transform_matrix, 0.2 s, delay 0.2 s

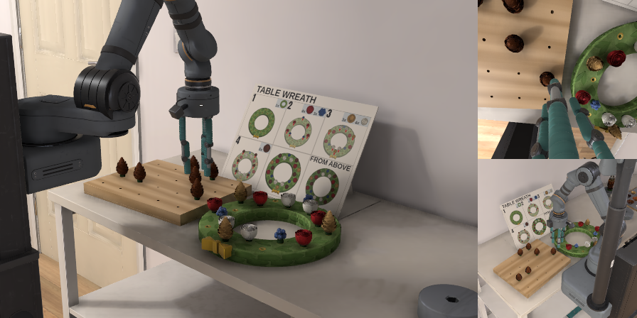R 428 -78 123, 0 -1 -100, 82 -58 1, 45. Camera -645 -1271 649, 68 67 -30, 70 -71 1
matrix: 0.578 0.816 0.000 0.428 0.816 -0.578 -0.009 -0.078 -0.007 0.005 -1.000 0.123; gripper: 0.045

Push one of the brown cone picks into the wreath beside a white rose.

matrix: 0.568 0.823 -0.001 0.439 0.823 -0.568 0.004 -0.055 0.002 -0.003 -1.000 0.108
